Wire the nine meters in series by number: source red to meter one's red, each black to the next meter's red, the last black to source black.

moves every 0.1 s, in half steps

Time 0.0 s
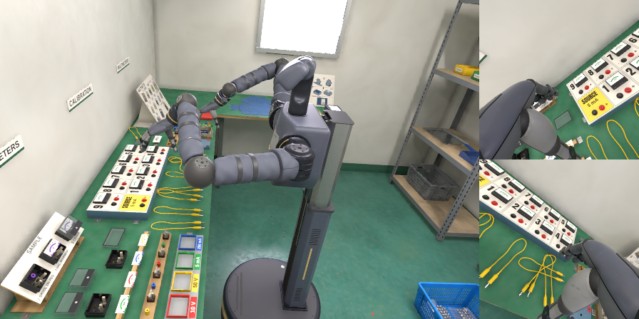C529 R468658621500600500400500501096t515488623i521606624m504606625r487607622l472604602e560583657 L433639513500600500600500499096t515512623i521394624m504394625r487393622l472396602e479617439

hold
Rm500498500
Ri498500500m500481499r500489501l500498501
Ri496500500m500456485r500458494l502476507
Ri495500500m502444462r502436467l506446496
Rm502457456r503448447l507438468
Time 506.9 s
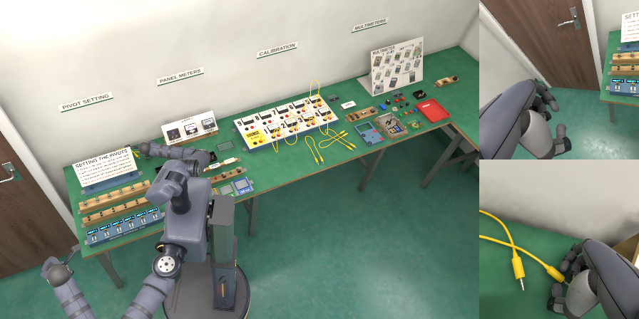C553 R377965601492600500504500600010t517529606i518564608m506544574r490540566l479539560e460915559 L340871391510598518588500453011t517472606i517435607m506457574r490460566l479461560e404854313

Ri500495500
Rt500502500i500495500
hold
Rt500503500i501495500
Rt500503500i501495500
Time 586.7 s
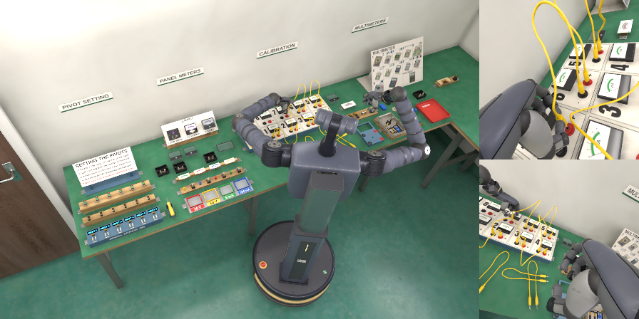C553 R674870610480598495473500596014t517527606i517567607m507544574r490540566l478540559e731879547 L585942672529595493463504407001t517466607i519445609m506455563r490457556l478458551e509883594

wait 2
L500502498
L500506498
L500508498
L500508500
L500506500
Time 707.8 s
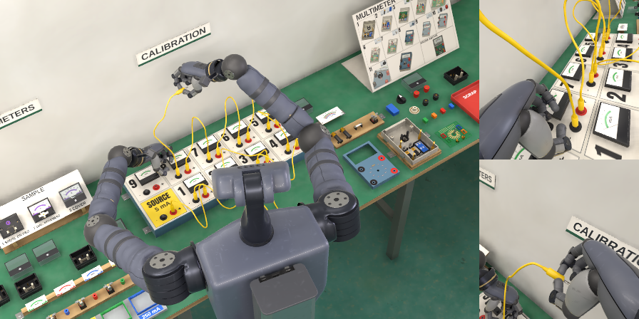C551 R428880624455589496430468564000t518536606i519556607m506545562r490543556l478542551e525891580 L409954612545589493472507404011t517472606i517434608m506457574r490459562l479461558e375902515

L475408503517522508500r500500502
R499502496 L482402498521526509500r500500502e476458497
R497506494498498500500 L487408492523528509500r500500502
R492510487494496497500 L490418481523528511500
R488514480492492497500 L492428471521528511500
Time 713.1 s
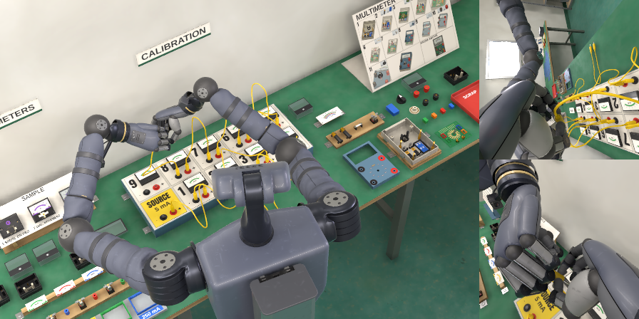C551 R412904594477582448409500541000t518536606i519556607m506545562r490543556l478542551e508898574 L412901593536571561412504547004t517468606i518443608m506457574r490460566l478462559e362891505

Lt502486494i503511492m500500498r500499498l501499498
Lt503479489i504517487m500500497r500500497l501499497
Lt502479487i502519485m500500497
Lt503479487i499519486m500500497r500500497l501500497
Lt504478487m500500497r500500497
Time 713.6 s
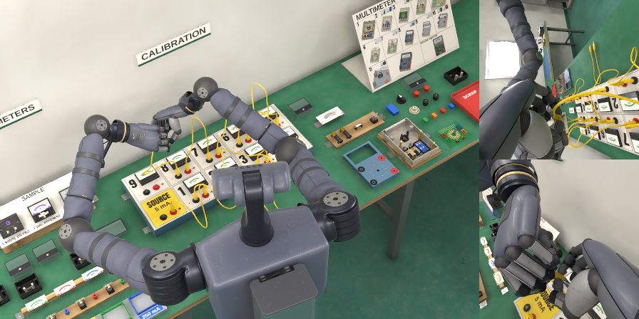C551 R412904594477582448409500541000t518536606i519556607m506545562r490543556l478542551e508898574 L412901593536571561412504547000t516466606i520444608m506457571r490460563l479461556e362891505

Lm500500497l500500498
Li504521484m500500497r500500497l500500498
hold
Lt505478486m500500497r500499497l500499498
hold
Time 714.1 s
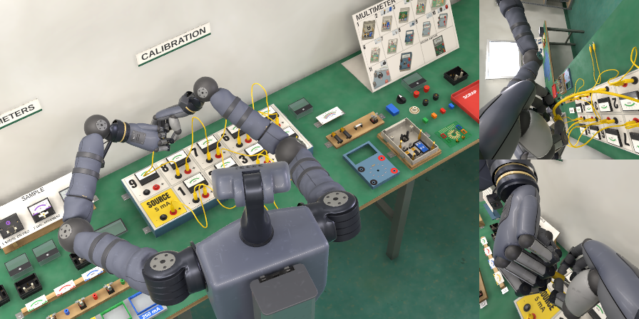C551 R412904594477582448409500541000t518536605i519556607m506545562r490543556l478542551e508898574 L412901593536571561412504547000t516465607i519444609m506457566r491460559l479460553e362891505

hold
Lm500499498r499499498l500499499
hold
hold
hold
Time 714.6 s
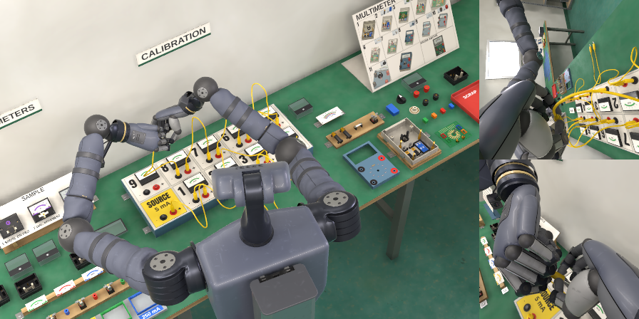C551 R412904594477582448409500541000t518536605i519556607m506545562r490543556l478542551e508898574 L412901593536571561412504547001t517465607i519444609m506456563r490459556l478459551e362891505

Lm500499499r500498499l500499500
Lt504481488i504519486r500499500
Lt501492496i501509495
Lt500501500i500499500m500501501r500501500l500501500
Lt500502500i500498500r500501500
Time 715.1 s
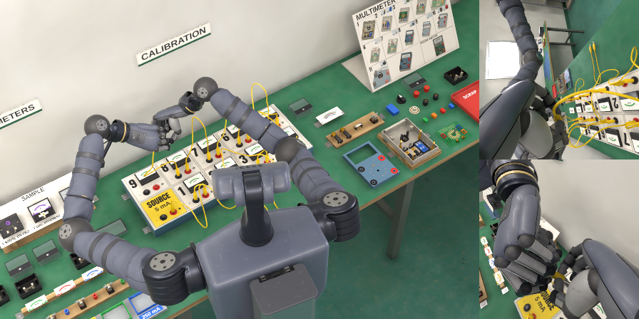C551 R412904594477582448409500541000t518536605i519556607m506545562r490543556l478542551e508898574 L412901593536571561412504547002t517466606i518443609m506455563r490458556l478458551e362891505

Lt500504501i500497500
Lt500505501i500496500
Lt500504500i499494499m500501504r500501504l501501503
Lt500500499i499496499m500500506
Lm500501507l501502504
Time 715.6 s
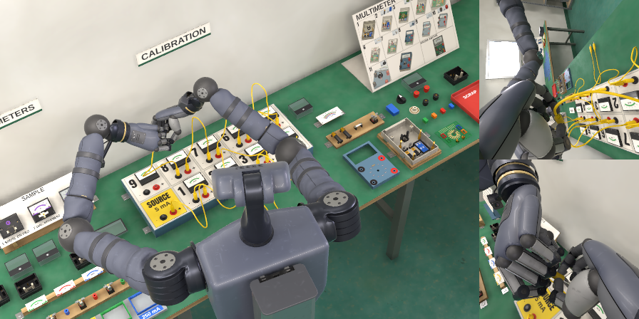C551 R412904594477582448409500541000t518536605i519556607m506545562r490543556l478542551e508898574 L412901593536571561412504547009t517471607i518438608m506457566r490459558l478460553e362891505

L500498500m500500506r500500505l501501505
Lm500500505
Lm500500502r500500504l500500503
Lt500498500i500503500m500500502r500500503l500500502
Lt501495500i501505500
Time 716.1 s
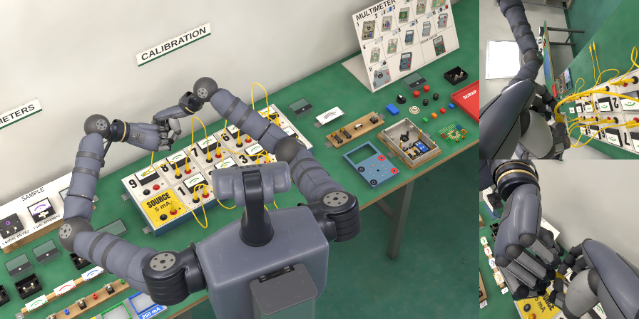C551 R412904594477582448409500541000t518536606i519556607m506545562r490543556l478542551e508898574 L412901593536571561412504547007t517469606i518437608m506457573r490460565l479461559e362891505

Li501505500
Li501505500
Lt500503500i500505500
L502498500t500501499i500502499
Lt501491495i502509494m500499498r500500498l500500499
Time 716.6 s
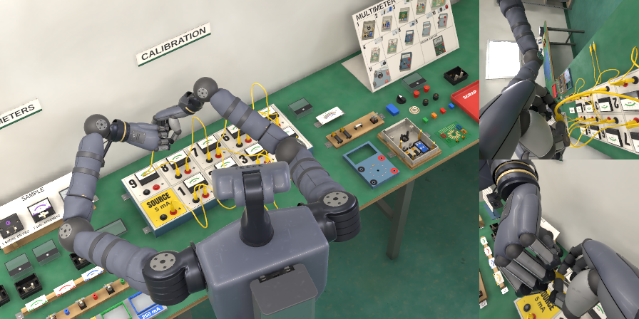C551 R412904594477582448409500541000t518536606i519556607m506545562r490543556l478542551e508898574 L412901593536571561412504547003t518467607i518443609m506457574r490460566l479461559e362891505

Lt502482490i504516488m500500497r500500497l501500497
L500500500t503479487i504519486m500500497
Lt503480488m500500497r500500497l501499497
Lt503478487i505520486m500500497r500500497l501499497
Lm500500497
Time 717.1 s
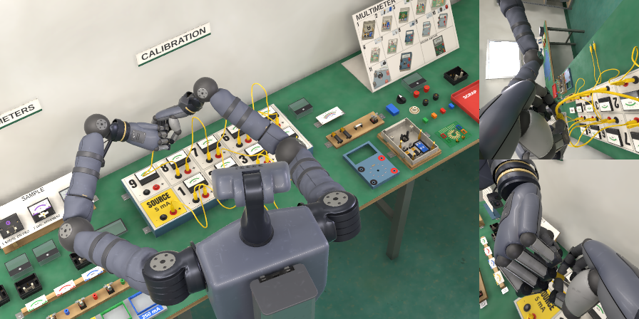C551 R412904594477582448409500541000t518536606i519556607m506545562r490543556l478542551e508898574 L412900593536571561412504547000t518465606i519443608m506456570r490460562l479460556e362890506

Lt502479486m500500497r500500497l500500498
hold
Lm500500497r500499497l500500498
hold
Li505521485m500500497r500499498l500499498
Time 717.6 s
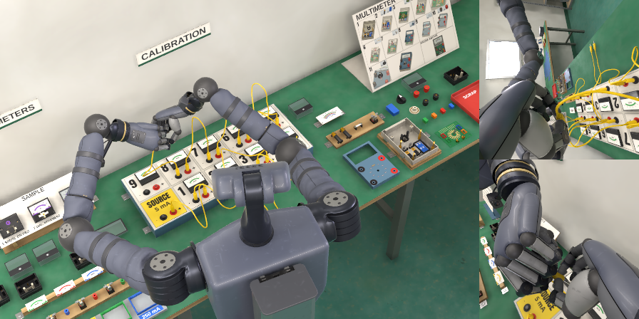C551 R412904594477582448409500541000t518536606i519556607m506545562r490543556l478542551e508898574 L412900593536571561412504547000t518465607i518443608m507456565r490459558l479460552e362890506

hold
Lt502481488i504518487m500499498
Lt501492495i502508495m500500501
Lt500501500i500499500r500500501l500501501
Lt500502500i500498500
Lt500504501i499497500
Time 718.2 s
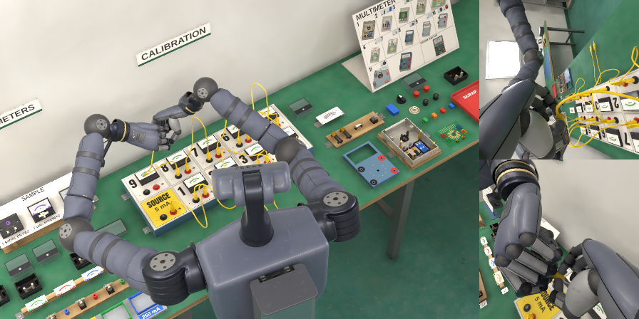C551 R412904594477582448409500541000t518536606i519556607m506545562r490543556l478542551e508898574 L412900593536571561412504547001t518466606i519443608m507456565r491459558l478460552e362891506

Lt500505502i499496500
Lt500504500i499496500
Lt500501499i500496500m500500504r500500502l501500502
Lt500499499
L500500500m500500505r500500503l500500503
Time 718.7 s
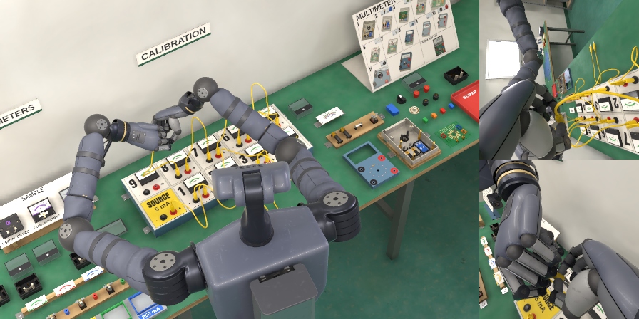C551 R412904594477582448409500541000t518536606i519556607m506545562r490543556l478542551e508898574 L412901593536571561412504547009t518471607i518437608m507457567r491459559l479460553e362891506

L500502500m500500504r499500503l500500503
Lm500500504r499500503l500500503
Lm500500503r499500503l500500503
Lm500500502r500500502
Lr500500502l500500502
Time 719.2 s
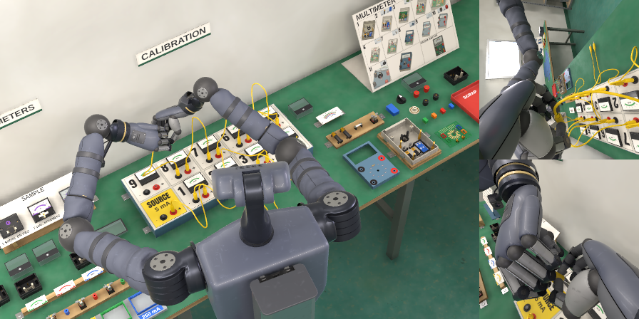C551 R412904594477582448409500541000t518536606i519556607m506545562r490543556l478542551e508898574 L412901593536571561412504547008t518469607i518437608m506457573r490459564l478460558e362891506

Lt500498500i500503500m500500501r500501502
Lt500495500i500506500r500501502
hold
Li501506500
Lt500503500i501506500
Lt500496497i501507496m500500499r500500499
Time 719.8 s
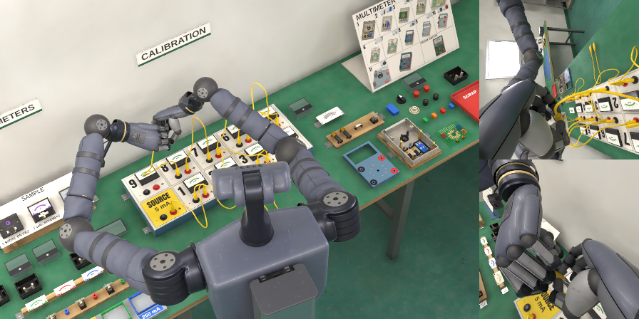C551 R412904594477582448409500541000t518536606i519556607m506545562r490543556l478542551e508898574 L412901593536571561412504547002t518467607i519443609m507457574r490460566l478460559e362891506

Lt502486491i503513490m500500497r500500497l501500498
Lt503478486i504518485
Lm500500497r500500497l501499497
Lt503478486i505521485m500500497r500500497
Lt503479487m500500497l501500498
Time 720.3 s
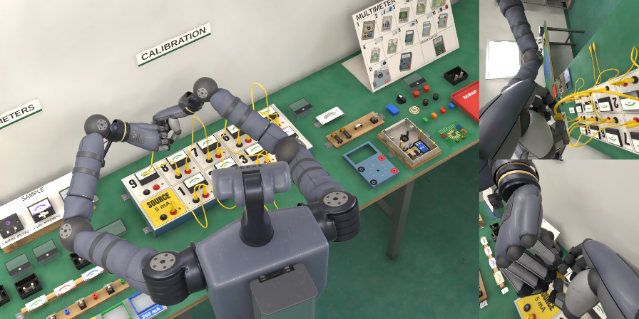C551 R412904594477582448409500541000t518536606i519556607m506545562r490543556l478542551e508898574 L412901593536571561412504547000t518465606i519443608m507457570r490460562l479460556e362891506

Lt502481489i504519487m500500497r500500497l500500498
Lt502482489i504518487m500500497l500500498
Lt502486492i503515490m500500497r500499497l500500498
Lt502490495i503511493m500500497r500499497l500499498
Li502511493m500500497l500499498
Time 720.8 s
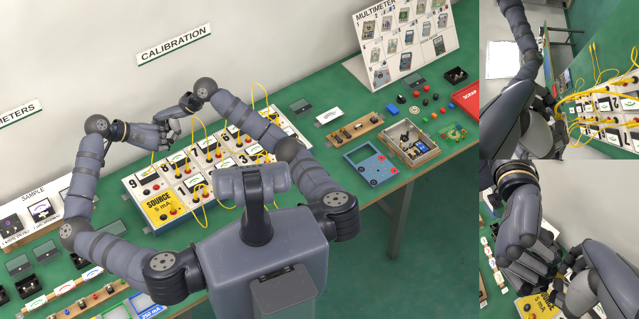C551 R412904594477582448409500541000t518536606i519556607m506545562r490543556l478542551e508898574 L412901593536571561412504547000t518465606i521443609m507457565r490459559l478459553e362891506

L500500498i500511493m500499498r500499498l500499498
Lt502489494i498511493l500499498
Lt502488493m500499499r500499499
Lt503485492i503514491m500499499r500499499
Lt503483490i504516489r500498499
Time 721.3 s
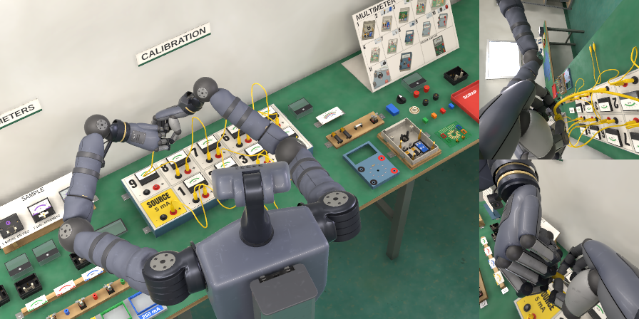C551 R412904594477582448409500541000t518536606i519556607m506545562r490543556l478542551e508898574 L412901593536571561412504547001t517466606i518444609m507455563r490458556l478458551e362891505

Lt503481489i504518487
Rt501515493i504483485 Lt504479487i505520485
Rt500506498i502492495 Lt504478486i505521484
Rt500499500i500501500
Rt500498500i499502500
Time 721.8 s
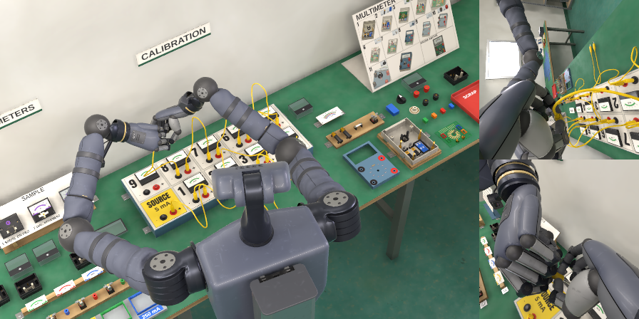C551 R412904594477582448409500541000t518536606i519557607m506545562r490543556l478542551e508898574 L412901593536571561412504547001t518465606i518444609m507455562r490457556l478458551e362891505

Rt500497500i499503499 Lt503483490i504517488
Rt500496500i499503499 Lt501487493i503513492m500500499r499500499
Rt500492501i499509500m500499504r500498503l500499503
Rt500494501m500499506r500497504
Rt499496500r500499505l501498506
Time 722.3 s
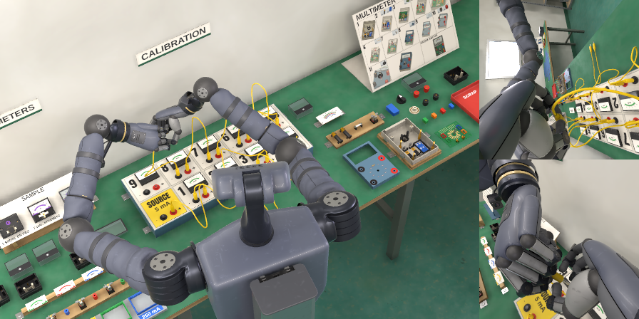C551 R412904594477582448409500541010t518529606i518563607m506544564r490542557l478541552e508898574 L412901593536571561412504547001t518466607i518444609m507455562r490457555l478458550e362891505

Ri500502501m500500506r500499503l501499503
Rm500500506
R503496504r500500502l500500502
R506492513m500500503r500500502
R516486532
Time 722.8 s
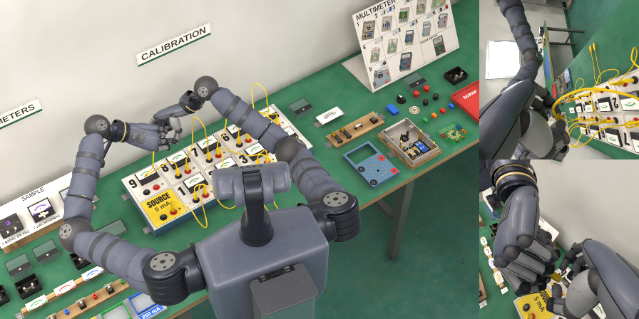C551 R412903594477582448409500541014t517527606i518567608m506544573r490540562l478540557e508897574 L412901593536571561412504547001t518466607i518444609m507455562r489457555l478458550e362891505

R525486552r500500502l500500502 L500500500500498500500
R540486564r500500502 L500502502496494497500
R554488564502504498500r500500502l501500501 L497502504490488497500
R571486544506508497500l501500501e554492517 L494504503485482494500
R586484518509510495500r500500501 L492506503481476491500
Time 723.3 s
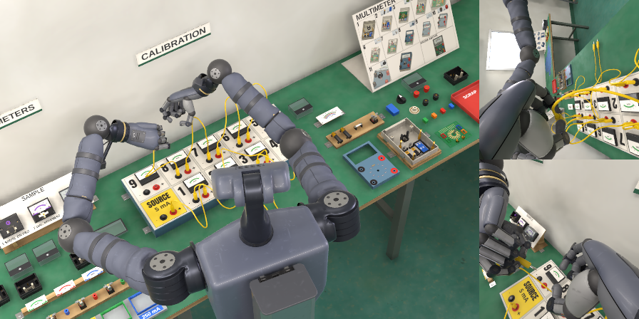C551 R424900609476583450410500544014t517527606i518567608m506543574r490540565l479539559e514892577 L411902593533574559409509540001t518466607i518444609m507455562r489457555l478458550e362891505

R598480493509512493500 L491508505479470489500
R601478481511512491500 L491508505477470489500
R602476477511512491500 L491508505477470491500
R602476475511514491500 L491508507477470491500
R604478475509514491500 L491508507477470489500
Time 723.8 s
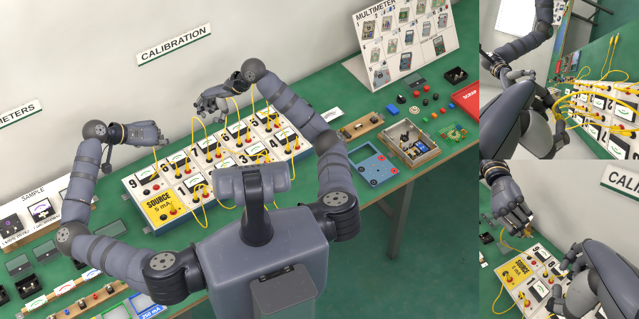C551 R451894606477590462416501554014t517527606i518567608m506543574r490540566l479539560e539897578 L409904595525583551403523510001t518466607i518444609m507455562r489457555l478458550e361891502

R604476475509514491500 L489508505479470489500e491496489
R604476475509514491500 L489508505479470489500e489490489
R602476475511512491500 L489506507477470489500e493490493
R602476475511512491500 L489506507477470491500
R604476477511514491500 L489508507477470491500
